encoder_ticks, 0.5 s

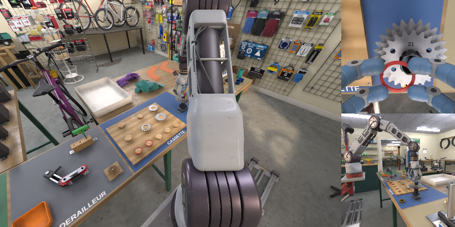R joints 43 46 84 0 50 47, 690 -441 137, -1 0 -100, -1 -100 0, 25, tips 19 -22 130, 18 19 130, -18 19 130, -18 -20 130. Torso joints 515. Base. Camera 212 132 631, 54 -52 -67, -70 -72 0
2541,2568,3008,2047,2621,2586,25,19,-22,130,18,19,130,-18,19,130,-18,-20,130,515,0,0,2048

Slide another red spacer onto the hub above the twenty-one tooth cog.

2551,2603,2965,2045,2626,2576,10,19,-21,129,18,16,129,-18,16,129,-18,-16,128,515,0,0,2048
